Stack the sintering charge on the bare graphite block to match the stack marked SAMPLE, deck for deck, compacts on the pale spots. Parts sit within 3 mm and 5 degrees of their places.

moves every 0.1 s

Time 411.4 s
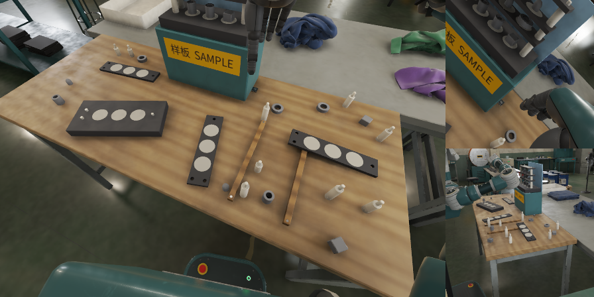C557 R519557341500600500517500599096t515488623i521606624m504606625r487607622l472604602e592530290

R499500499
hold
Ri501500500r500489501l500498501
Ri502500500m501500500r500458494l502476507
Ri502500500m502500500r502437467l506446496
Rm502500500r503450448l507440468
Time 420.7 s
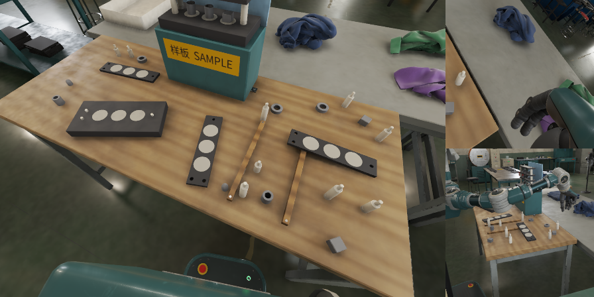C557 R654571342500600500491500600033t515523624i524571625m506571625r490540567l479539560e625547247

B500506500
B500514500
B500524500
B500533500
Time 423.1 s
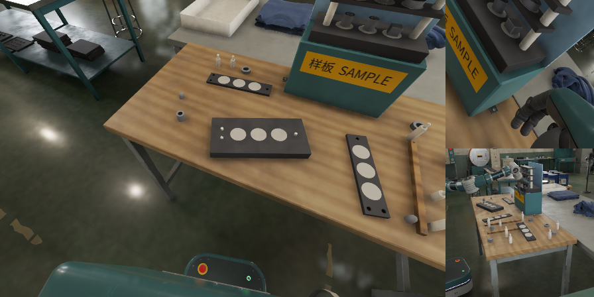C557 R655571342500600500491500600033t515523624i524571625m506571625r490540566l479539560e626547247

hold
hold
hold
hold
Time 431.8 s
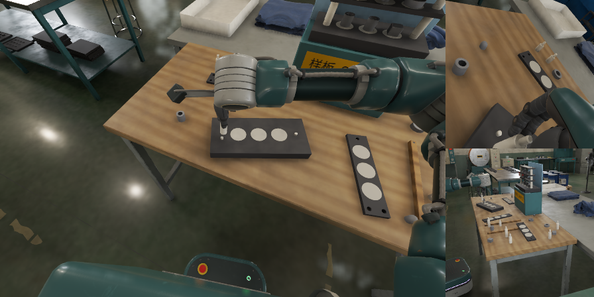C557 R502602336500600500491500600013t515531624i524559625m506559625r490543556l478542551e588549297

hold
hold
R497507498
R496514498
R496515498
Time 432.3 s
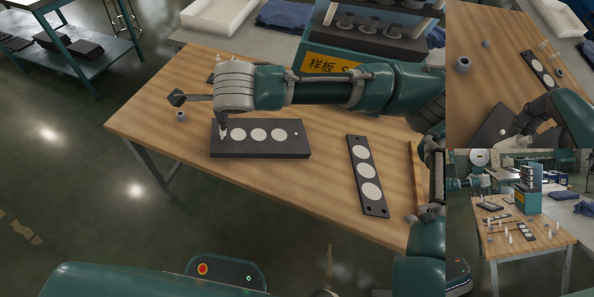C557 R502604335500600500491500600013t515531624i524559625m506559625r490543556l478542551e587551298

R497511498
R498509498
R499508499
R499505500
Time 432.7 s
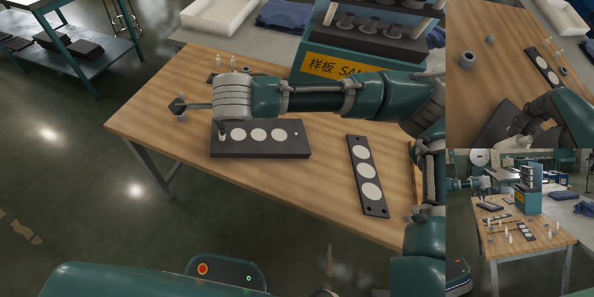C557 R501609335500600500491500600013t515531624i524558625m505559625r490543556l478542551e587554298

Rt500510498m500493496
Rt500511497
Rt500513497i499496499m500492496
Rt500511497i499497499m500494497
R500503499t500504499i500499500m500498499
Rt500499500i500501500m500501500
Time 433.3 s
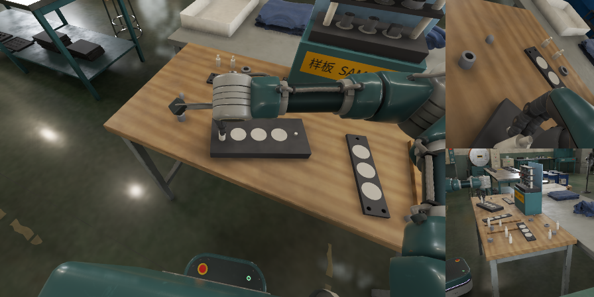C557 R501609336500600500491500600013t515531624i523558625m506558624r490543556l478542551e587554298

Rt500499500i500502500m500501500
Rt500498500i500502500m500502500
R499500499t500498500i500503500m500503500
R499497499t500495500i500507500m500507500r500499501l500499501
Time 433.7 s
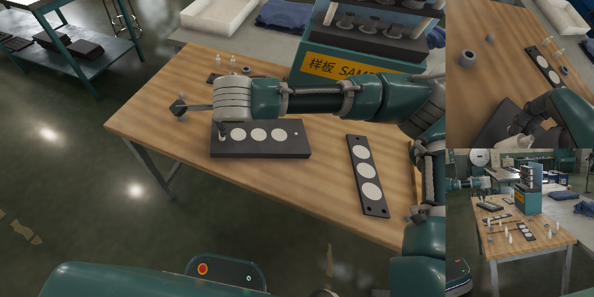C557 R501610335500600500491500600018t515528624i524561625m506561624r490543556l478542551e587554298

R498488499t500493500i500509500m500509501r500497503l500500503
R499478499t500496500r500498506l501498505
R504466498i500504501m500504501r500499504l500499503e505479495
R512459495r500500503l501498503e514475489
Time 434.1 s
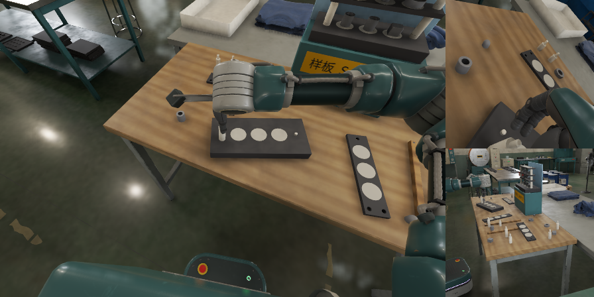C557 R502602335500600500491500600032t515523624i524569625m506570625r490540561l478540555e588549297

R528465489500501500500i500501500r500501504l501498503
R542478483m501501500l501499503
R551490481500502500500r500501503
R553497480500502500500r500500502e547503455
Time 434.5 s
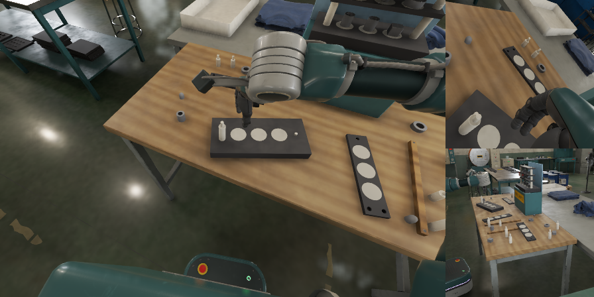C557 R515592330500600500492500600033t515523624i524570625m506571626r490541564l479539558e602545286

R553500480500502499500l500500501e543503451
R552501479499502499500
R552501479499503500500
R553501479499503500500
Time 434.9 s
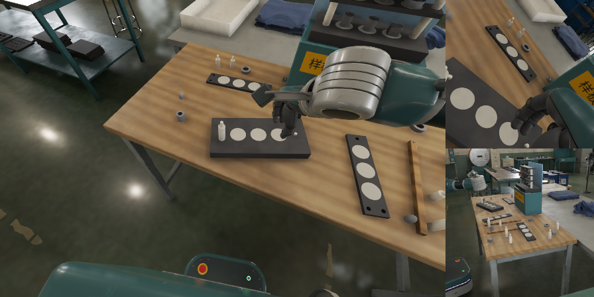C557 R541592322500600500496500600033t515523624i524570625m507571625r490541566l479539560e619548264

R553501480500503500500
R552501480500502500500
R552501480499502499500
R553501480499503499500
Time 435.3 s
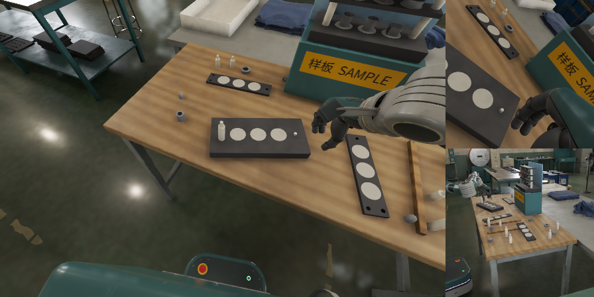C557 R563592314500600500500500600033t515523624i524570625m507571625r490541566l479539560e628553236

R553501480500503500500
R552501479500502500500
R552500480500502500500
R553500481500503500500e489509448
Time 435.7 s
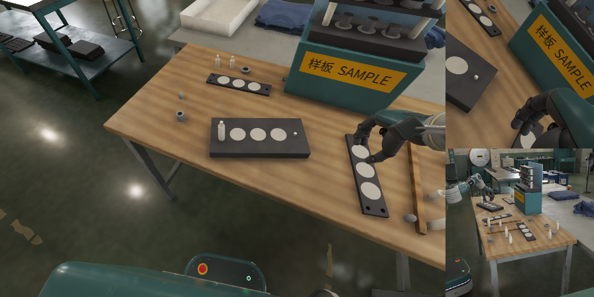C557 R586593306500600500503500600033t515523624i524570625m507571625r490541566l479539560e628557210

R553501480500503500500e487511453
R553501480500502500500e487510461
R552501480500502500500
R552501480500503500500
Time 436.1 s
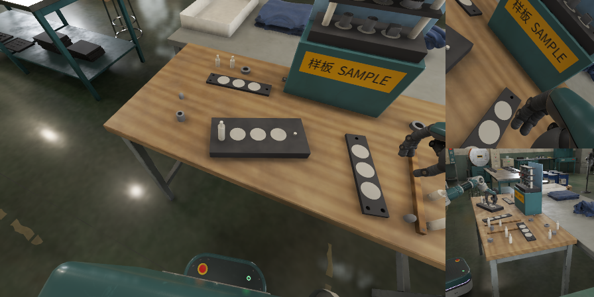C557 R609593299500600501507499600033t515523624i524570625m507571625r490541566l479539560e623560194

R553501480499503500500
R553500481e492505483
R553501481500502499500e494505489
R553501481500503499500e495506491
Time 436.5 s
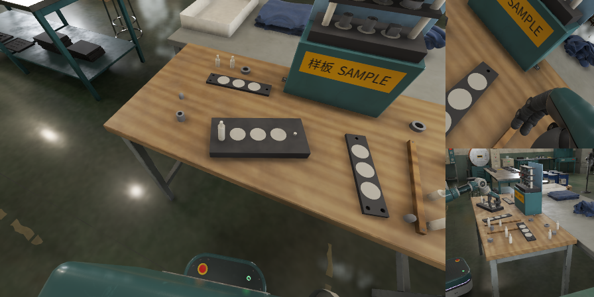C557 R632593291500600500510500599033t515523624i524570625m507571625r490541566l479539560e619562186

R553501480500503500500
R553500481500503500500
R553501481
R553500481500502499500
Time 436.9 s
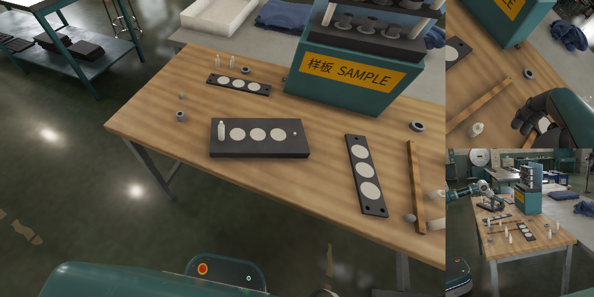C557 R655594283500600500514500599033t515523624i524570625m507571625r490541566l479539560e619562185

R553500481500502499500e505501510
R553501481500502499500e507500514
R551503482500502500500e509499519
R547506483
